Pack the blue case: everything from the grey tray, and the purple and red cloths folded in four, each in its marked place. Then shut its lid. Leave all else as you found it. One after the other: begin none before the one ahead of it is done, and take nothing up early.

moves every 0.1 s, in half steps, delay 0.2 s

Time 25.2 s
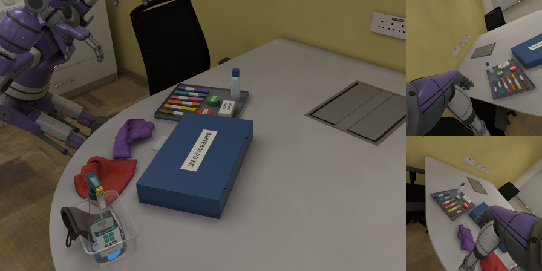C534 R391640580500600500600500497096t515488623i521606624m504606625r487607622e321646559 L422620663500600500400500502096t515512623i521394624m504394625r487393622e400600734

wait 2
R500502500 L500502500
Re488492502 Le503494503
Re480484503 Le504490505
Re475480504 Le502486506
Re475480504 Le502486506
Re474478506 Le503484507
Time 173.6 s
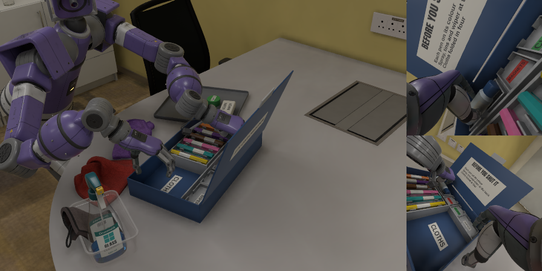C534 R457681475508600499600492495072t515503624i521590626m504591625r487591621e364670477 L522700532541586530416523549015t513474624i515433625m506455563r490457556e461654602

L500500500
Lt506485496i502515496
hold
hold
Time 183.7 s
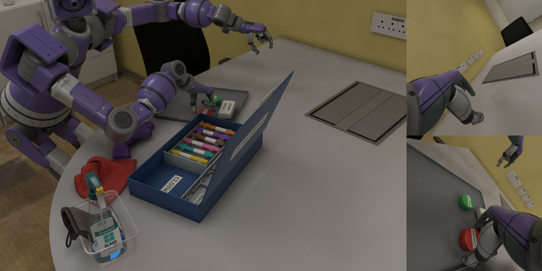C534 R492706592515597479580500560046t515505625i515589625m506544574r490540566e426676526 L555672659540592498408540505027t515482625i515424626m506456574r490460566e446639696

Rt500504500i500495500
hold
Rt500504500
Rt500504500i500495500
Ri500495500
Rt500504500i500495500
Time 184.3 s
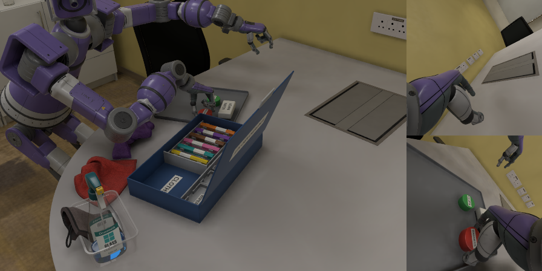C534 R492706592515597480580500560041t515508625i515584625m506544574r490540566e426676526 L555672659540592498408540505027t515482625i515424626m506456574r490460566e446639696

Rt500504500i500495500
Ri500495500
Rt500504500i500499500
Ri500496500m500500499
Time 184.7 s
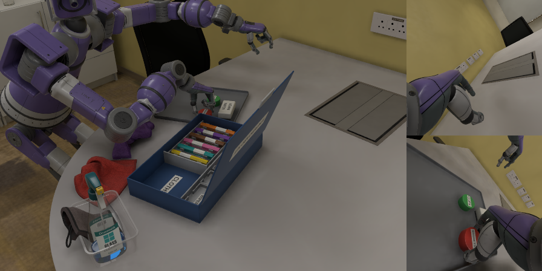C534 R492706592515597480580500560033t515513625i515578626m506544574r490540566e426676526 L555672659540592498408540505027t515482625i515424626m506456574r490460566e446639696

Rt500508499i501491499m500500497r500500497
Rt500512499i501486498
Rm500500497r500500497
Rt501514498i502486497m500500497r500500497
Rt501515498i502486498m500500497
Rm500500497r500500497
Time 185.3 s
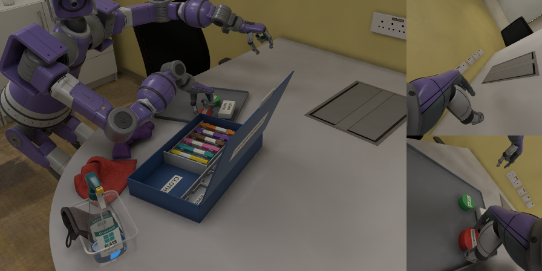C534 R492706592515597480580500560031t515514625i515576625m506544571r490540563e426676526 L555672659540592498408540505027t515482625i515424626m506456574r490460566e446639696

Rt501514498m500500497r500501497
hold
Rm500500497r500501497
R500490500
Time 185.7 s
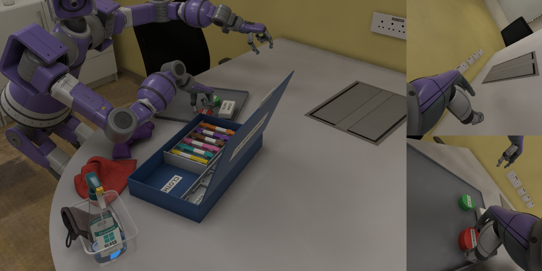C534 R492706592515597480580500560031t515514624i516576626m506544568r490540560e426676526 L555672659540592498408540505027t515482625i515424626m506456574r490460566e446639696

R500474500m500500497r500501498
R501450502
R500426500e524466498
R502416490m500501499r500501499e525458490
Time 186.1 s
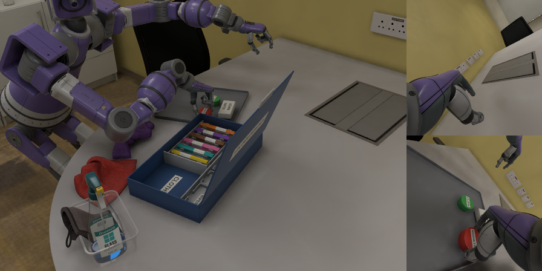C534 R492704592515597480580500560031t515514624i516576626m506544564r490542557e427675526 L555672659540592498408540505027t515482625i515424626m506456574r490460566e446639696

R505422471500498500500
R510444448500496500500
R515470426500494500500
R517490415500494500500
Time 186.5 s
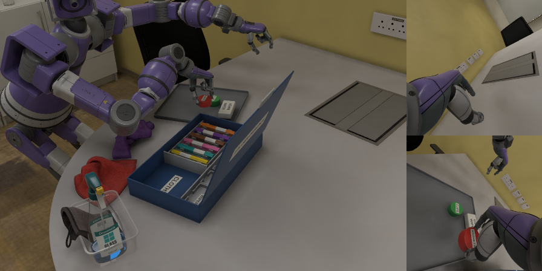C534 R492689590516597480579500561031t515514624i516576626m506545563r490543556e431668524 L555672659540592498408540505027t515482625i515424626m506456574r490460566e446639696

R517498409500492500500
R517498409500492500500
R518498411500494500500
R517498415500494500500
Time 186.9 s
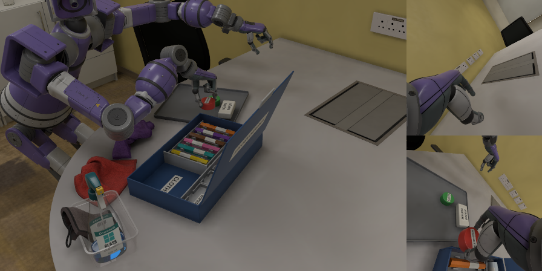C534 R496684573517597481577500564031t515514624i516576626m506545563r490543555e427666513 L555672659540592498408540505027t515482625i515424626m506456574r490460566e446639696

R517498412498494501500
R517496409500494500500
R517496409500492500500t502514498
R515498413500492500500
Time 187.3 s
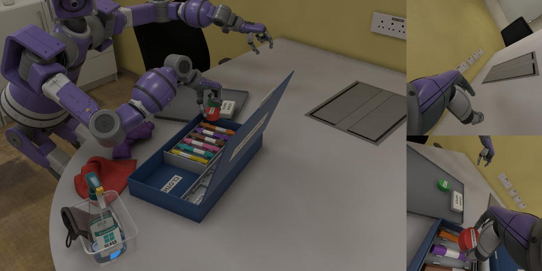C534 R500684555517597481573500568031t515514624i516576626m506545563r490543555e422664503 L555672659540592498408540505027t515482625i515424626m506456574r490460566e446639696

R517496409500494500500
R517498412500494500500
R518498411500494500500
R518500414499492498500
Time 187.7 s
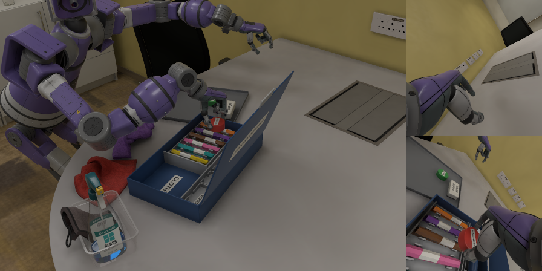C534 R503684536518597483570500572031t516514624i516576626m506545563r490543555e417662496 L555672659540592498408540505027t515482625i515424626m506456574r490460566e446639696

R515504413499492498500
R512524422
R507550441498498501500
R503564462
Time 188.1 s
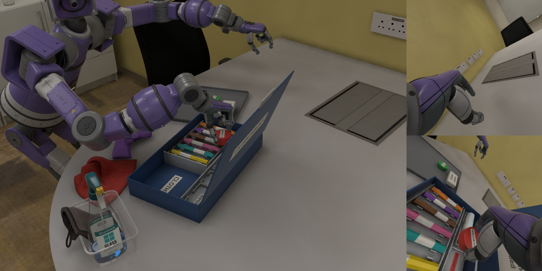C534 R507684518520597483565500576031t516514624i516576626m506545563r490543555e415659492 L555672659540592498408540505027t515482625i515424626m506456574r490460566e446639696

R501556476e492514499
R500538487e493508498
R498516494
hold
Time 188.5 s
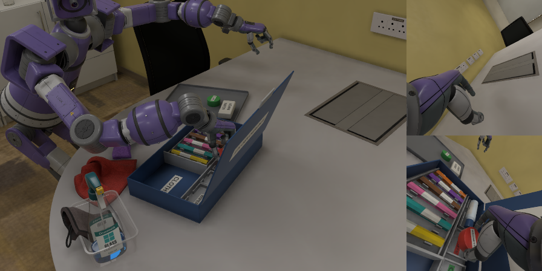C534 R508695508519597483565500576031t516514624i516576626m506545563r490543555e414661492 L555672659540592498408540505027t515482625i515424626m506456574r490460566e446639696

R500498500
hold
R503502500
R504504502
R507508502
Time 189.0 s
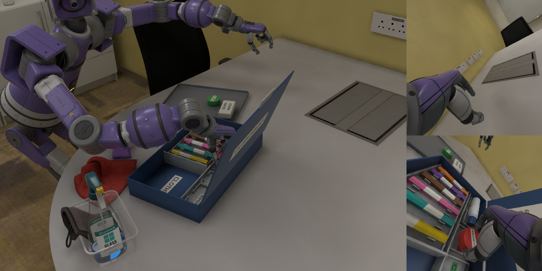C534 R508697507519597483565500576031t516514624i516576626m506545563r490543555e413662491 L555672659540592498408540505027t515482625i515424626m506456574r490460566e446639696

R506510501
R503512500502498499500
R501510502
R500510500500500500500
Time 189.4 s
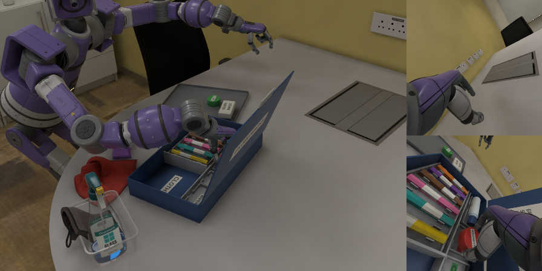C534 R509698508519597483565500576031t516514624i516576626m506545563r490543555e414662492 L555672659540592498408540505027t515482625i515424626m506456574r490460566e446639696

R500510500
R498510501
R498508501
R500508500
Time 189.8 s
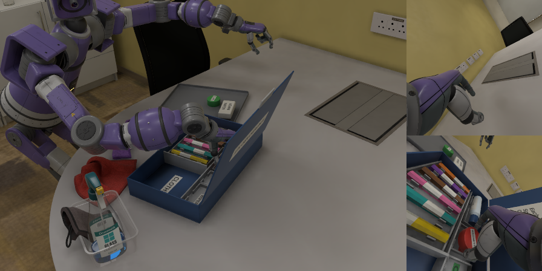C534 R509701508520597483564500576031t516514624i516576626m506545563r490543555e414663493 L555672659540592498408540505027t515482625i515424626m506456574r490460566e446639696

R500508500
R500506500
R500500500
hold
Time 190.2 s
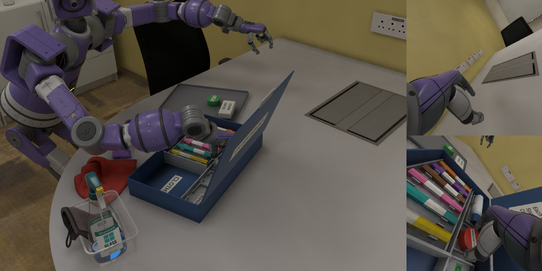C534 R509702508520597483564500576031t516514624i516576626m506545563r490543555e414664493 L555672659540592498408540505027t515482625i515424626m506456574r490460566e446639696

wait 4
Rt500512499i501487498
Rt500506499i500494499
Rt500499500i500501500
hold
Rt500499500i500502500
Rt500499500
Rt500499500i500501500
R499500498t500496500i500505500m500499503r500499503
Rt499497500m500499507r500498506
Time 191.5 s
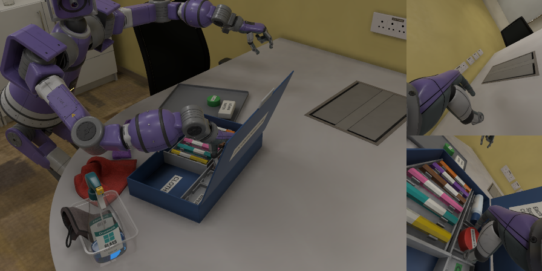C534 R509702508520597483564500576035t516512624i515579626m506545563r490543555e414664493 L555672659540592498408540505027t515482625i515424626m506456574r490460566e446639696

Rt499499500m500498507r500498508
R500498500i500501500m500500506r500498506
R500490500m500500505r500499504
R497478500r500500503
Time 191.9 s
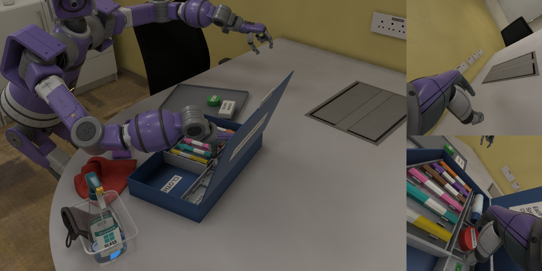C534 R509702508520597483564500576038t515510624i515583626m506543569r490541562e413664493 L555672659540592498408540505027t515482625i515424626m506456574r490460566e446639696

R495464504
R493452508t500499500i500501500m500500501r500500501
R492446512
R488444517
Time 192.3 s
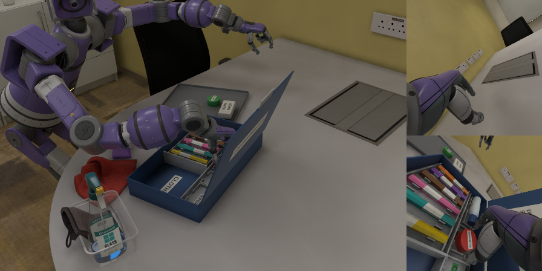C534 R508697508520597483564500576038t515510624i515583626m506543573r490540566e413662492 L555672659540592498408540505027t515482625i515424626m506456574r490460566e446639696

R489456519t500498500i500501500
R494466515i500501500
R496478508t500499500
R498492504
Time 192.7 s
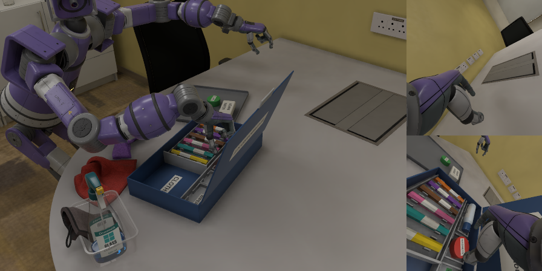C534 R506687511520597483564500576040t515509624i515585626m506543574r490540566e413659490 L555672659540592498408540505027t515482625i515424626m506456574r490460566e446639696

hold
hold
R498500520
R497498544500502500500t500499500i500501500
R493498572
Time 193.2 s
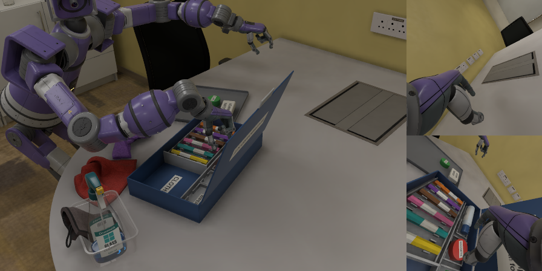C534 R506685512520597483564500576041t515508624i515585626m506543574r490540566e413658490 L555672659540592498408540505027t515482625i515424626m506456574r490460566e446639696

R493498590500504500500
R490498600
R490498603500504500500i500501500
R492498602500504500500
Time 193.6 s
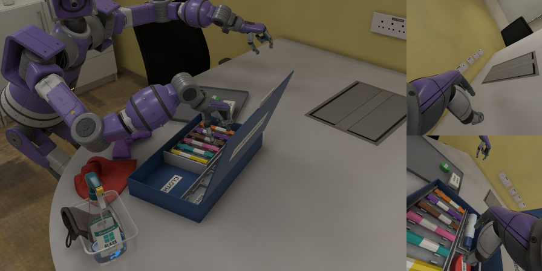C534 R505684525520597483566500575042t515508624i515586626m506543574r490540566e415661493 L555672659540592498408540505027t515482625i515424626m506456574r490460566e446639696

R492498599501504502500t500499500e528504534
R492498602501504502500e530502537
R490498600500504500500i500501500
R490498603502504499500
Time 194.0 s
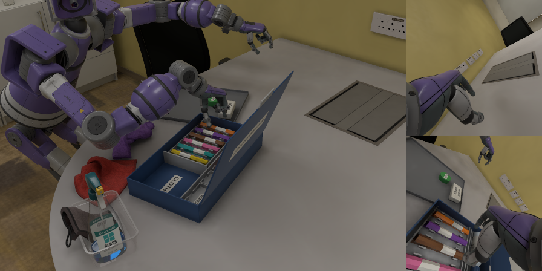C534 R502684547519597482568500573043t515507624i515586626m506543574r490540566e420663499 L555672659540592498408540505027t515482625i515424626m506456574r490460566e446639696

R490496600500504500500t500499500
R492498602500504500500
R492498602500504500500i500501500
R491498597500504500500
